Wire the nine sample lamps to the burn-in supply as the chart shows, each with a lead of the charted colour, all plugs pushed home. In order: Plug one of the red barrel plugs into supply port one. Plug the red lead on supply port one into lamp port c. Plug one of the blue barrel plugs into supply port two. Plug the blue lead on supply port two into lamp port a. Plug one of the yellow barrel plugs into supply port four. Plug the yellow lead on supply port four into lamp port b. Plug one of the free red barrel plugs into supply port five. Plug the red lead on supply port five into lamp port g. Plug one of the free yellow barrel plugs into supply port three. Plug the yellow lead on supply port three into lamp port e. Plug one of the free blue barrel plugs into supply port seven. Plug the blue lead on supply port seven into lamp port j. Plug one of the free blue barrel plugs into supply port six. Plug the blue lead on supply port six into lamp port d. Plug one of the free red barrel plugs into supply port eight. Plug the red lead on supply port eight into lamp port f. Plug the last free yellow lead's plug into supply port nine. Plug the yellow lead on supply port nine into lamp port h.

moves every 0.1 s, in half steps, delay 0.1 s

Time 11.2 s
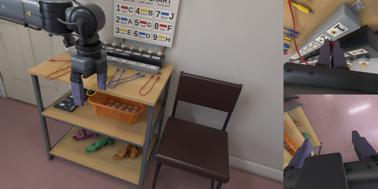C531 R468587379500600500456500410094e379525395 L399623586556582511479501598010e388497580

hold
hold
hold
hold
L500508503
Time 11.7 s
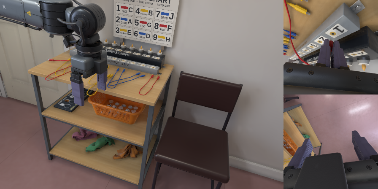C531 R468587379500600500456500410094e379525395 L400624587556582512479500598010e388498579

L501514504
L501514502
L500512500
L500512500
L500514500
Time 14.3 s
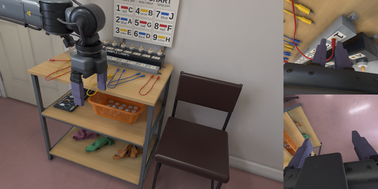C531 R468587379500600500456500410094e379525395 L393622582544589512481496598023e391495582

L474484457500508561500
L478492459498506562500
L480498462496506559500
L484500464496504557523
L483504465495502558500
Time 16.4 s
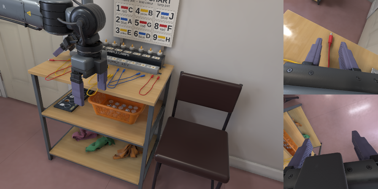C531 R468587379500600500456500410094e379525395 L374629557427568499499500600040e419509567

L478540497
L489530499
L496518501
L500508503
L500504500
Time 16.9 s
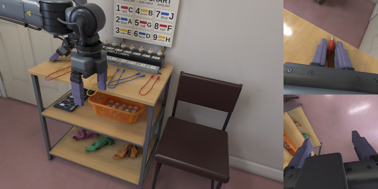C531 R468587379500600500456500410094e379525395 L366639557427568497496500600023e414517558

hold
L500502500500500500477
hold
hold
hold
hold
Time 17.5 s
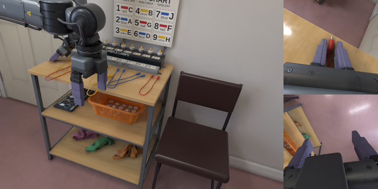C531 R468587379500600500456500410094e379525395 L366639558427568497496500600014e414518558

hold
hold
hold
L500492497
L503482500500498497500
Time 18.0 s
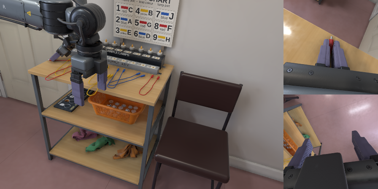C531 R468587379500600500456500410094e379525395 L366639558427568497496500600010e414518558

L514464512501498489500
L529450521502498480500
L548442531504498466500
L564440539507496454500
L577444546507494444500e523376574
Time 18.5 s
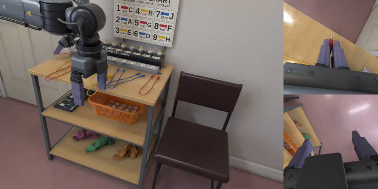C531 R468587379500600500456500410094e379525395 L374627562442582498494498600010e416500576

L586448552508494435500
L591456553507494431500
L592464555508494430500
L593472557510494429500
L595478560510496429500
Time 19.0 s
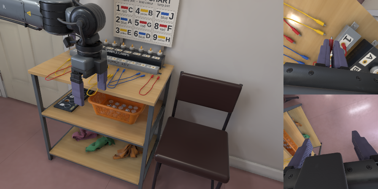C531 R468587379500600500456500410094e379525395 L399615576500600503487497599010e420474590

L594484561510496431500
L594490561510496436500
L594498561510496441500
L591504558508496448500
L580510547506498462500
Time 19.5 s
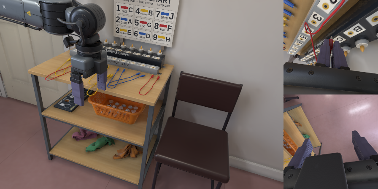C531 R468587379500600500456500410094e379525395 L426612592555583511482500598010e407481590

L561516536504500479500
L541518523503500490500
L521516514
L507512505
hold
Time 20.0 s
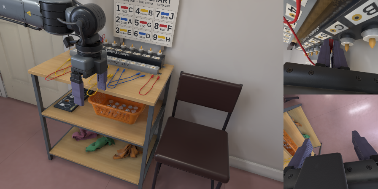C531 R468587379500600500456500410094e379525395 L438616599567573512481500598010e401491585

hold
hold
hold
L500506500502500499500e503510495
L500514500
L500514497
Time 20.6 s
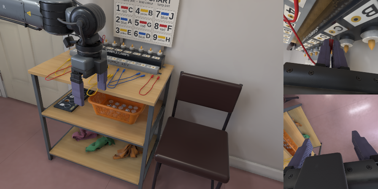C531 R468587379500600500456500410094e379525395 L438617599567573513481500598010e402492584

L500510500
L501510502
L500514500
L495518497500500503500
L489520496499500506500
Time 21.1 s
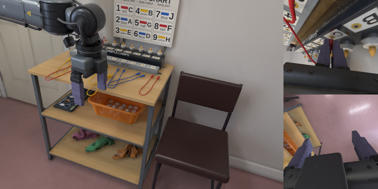C531 R468587379500600500456500410094e379525395 L438620599567573513481500598010e400496582

L489520496
L488522494
hold
hold
hold
L496508498500500503500
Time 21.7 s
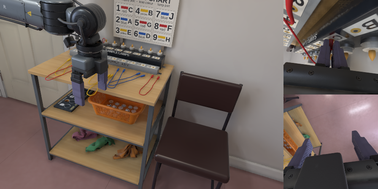C531 R468587380500600500456500410094e379525395 L438622599567573513482499598010e399498580

L500502500500500500513
hold
hold
L500500500
L502500499
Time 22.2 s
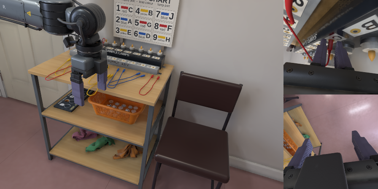C531 R468587379500600500456500410094e379525395 L438622599568573513482499598023e399498580

hold
L500498500
L497484500
L494464499
L488432497501502502500
